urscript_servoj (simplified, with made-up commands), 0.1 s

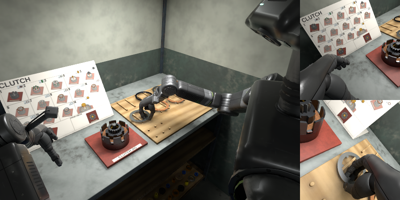R joints 33 46 -23 110 38 -81 28, 511 -290 777, -4 -1 -100, 100 5 -4, 9, tips 15 35 124, 24 60 125, 6 59 125, -10 40 63, -21 39 56. L joints 59 22 -19 84 58 -91 4, 593 147 901, -17 -30 -94, -87 49 0, 96, tips 15 12 123, 21 -106 124, 4 -106 125, -13 -107 122, -28 -104 102. Torso joints 210. Base. Camera 132 371 1349, 41 -74 -52, -87 -50 2
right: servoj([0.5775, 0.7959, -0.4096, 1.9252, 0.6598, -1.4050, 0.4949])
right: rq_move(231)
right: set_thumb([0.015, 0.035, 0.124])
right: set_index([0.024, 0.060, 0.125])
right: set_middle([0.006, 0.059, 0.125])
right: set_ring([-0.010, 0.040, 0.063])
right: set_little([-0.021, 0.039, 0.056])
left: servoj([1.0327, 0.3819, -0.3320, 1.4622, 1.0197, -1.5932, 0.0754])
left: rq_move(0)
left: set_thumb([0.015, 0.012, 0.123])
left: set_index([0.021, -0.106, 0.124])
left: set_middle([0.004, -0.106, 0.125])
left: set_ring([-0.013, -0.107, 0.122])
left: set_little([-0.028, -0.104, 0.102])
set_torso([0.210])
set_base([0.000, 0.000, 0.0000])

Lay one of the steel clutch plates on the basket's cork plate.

right: servoj([0.5928, 0.7980, -0.4065, 1.9351, 0.6709, -1.4293, 0.4982])
right: rq_move(255)
right: set_thumb([0.017, 0.050, 0.120])
right: set_index([0.023, 0.052, 0.122])
right: set_middle([0.006, 0.052, 0.122])
right: set_ring([-0.010, 0.040, 0.060])
right: set_little([-0.020, 0.040, 0.055])
